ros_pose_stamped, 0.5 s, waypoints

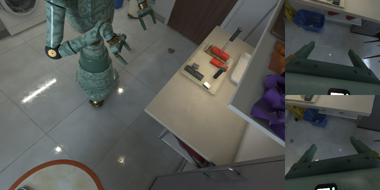R 384 -179 1004, 65 18 -73, 27 -96 1, 110. L 385 182 1007, 66 -18 -73, -26 -97 0, 110. Base. Camera 641 -824 1742, -6 51 -86, 89 41 18
right_pose: {position: {x: 0.3843, y: -0.1795, z: 1.0044}, orientation: {x: -0.923, y: -0.127, z: -0.361, w: 0.047}}
right_gripper: {position: 0.1100}
left_pose: {position: {x: 0.3853, y: 0.1821, z: 1.0068}, orientation: {x: 0.922, y: -0.123, z: 0.364, w: 0.049}}
left_gripper: {position: 0.1100}
base: {forward: 0.0000, left: 0.0000, turn_left: 0.000}

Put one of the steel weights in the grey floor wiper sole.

right_pose: {position: {x: 0.3839, y: -0.1812, z: 1.0043}, orientation: {x: -0.923, y: -0.127, z: -0.361, w: 0.048}}
left_pose: {position: {x: 0.3851, y: 0.1808, z: 1.0068}, orientation: {x: 0.922, y: -0.123, z: 0.364, w: 0.048}}
base: {forward: 0.0361, left: 0.0339, turn_left: -0.036}
